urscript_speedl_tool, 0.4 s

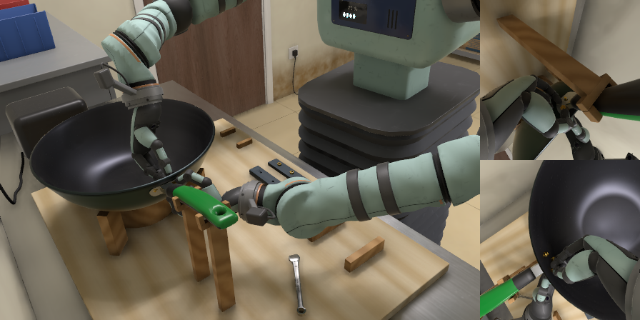R -143 381 543, 57 46 -68, -48 86 18, 0, tips 9 38 102, 18 44 104, 3 48 104. L -134 392 533, -77 -56 30, 56 -82 -10, 7, tips 15 -25 91, 15 -52 92, 6 -36 56. Base. Camera 1397, -4 56 83, 100 7 0

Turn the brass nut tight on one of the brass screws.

speedl(in_tool([0.000, 0.001, -0.001, 0.00, 0.00, 0.00]), a=5) # right
rq_move(255) # right
set_thumb([0.000, 0.000, 0.000]) # right
set_index([0.000, 0.000, 0.000]) # right
set_middle([0.000, 0.000, 0.000]) # right
speedl(in_tool([0.001, 0.000, -0.002, 0.29, 0.17, -0.55]), a=5) # left
rq_move(235) # left
set_thumb([-0.003, -0.004, -0.001]) # left
set_index([0.000, 0.000, 0.000]) # left
set_middle([0.000, 0.000, 0.007]) # left
set_base([0.000, 0.000, 0.000])
